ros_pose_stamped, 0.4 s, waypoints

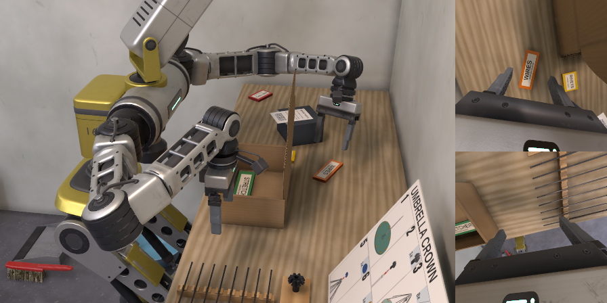R 285 -260 142, 0 0 -100, 0 -100 0, 110. L 494 188 94, -13 -32 -94, -92 38 0, 72. Base. Camera 507 -1248 858, -18 85 -49, 98 20 -1
right_pose: {position: {x: 0.2846, y: -0.2602, z: 0.1423}, orientation: {x: -1.000, y: 0.000, z: 0.000, w: 0.000}}
right_gripper: {position: 0.1100}
left_pose: {position: {x: 0.4943, y: 0.1878, z: 0.0938}, orientation: {x: 0.547, y: -0.819, z: 0.097, w: 0.144}}
left_gripper: {position: 0.0725}
base: {forward: 0.0000, left: 0.0000, turn_left: 0.000}

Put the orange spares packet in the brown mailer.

right_pose: {position: {x: 0.2846, y: -0.2601, z: 0.1425}, orientation: {x: -1.000, y: 0.000, z: 0.000, w: 0.000}}
left_pose: {position: {x: 0.4953, y: 0.1846, z: 0.0327}, orientation: {x: 0.548, y: -0.819, z: 0.098, w: 0.142}}
base: {forward: -0.0001, left: 0.0000, turn_left: 0.000}
